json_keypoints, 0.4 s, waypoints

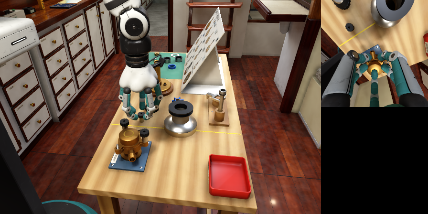R 489 152 130, 0 1 -100, 20 -98 -1, 36, tips 0 -25 146, 25 -8 147, 15 21 146, -15 21 146, -25 -8 147. Base. Camera 685 -391 529, -20 80 -56, 97 23 -2
{"arm": {"points": [489.0, 151.6, 250.2, 483.3, 179.5, 130.3, 494.2, 125.1, 130.0], "thumb": [0.0, -25.4, 146.2], "index": [25.2, -8.2, 147.0], "middle": [15.4, 20.6, 146.4], "ring": [-15.4, 21.2, 146.4], "little": [-24.8, -7.8, 146.8]}, "base": [0.0, 0.0, 0.000]}

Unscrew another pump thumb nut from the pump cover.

{"arm": {"points": [506.4, 112.8, 249.1, 523.0, 135.1, 129.0, 489.5, 90.0, 129.1], "thumb": [0.0, -25.5, 146.3], "index": [25.1, -8.1, 147.0], "middle": [15.0, 21.6, 146.5], "ring": [-15.4, 21.4, 147.1], "little": [-24.6, -8.0, 147.1]}, "base": [-0.1, 0.0, 0.000]}
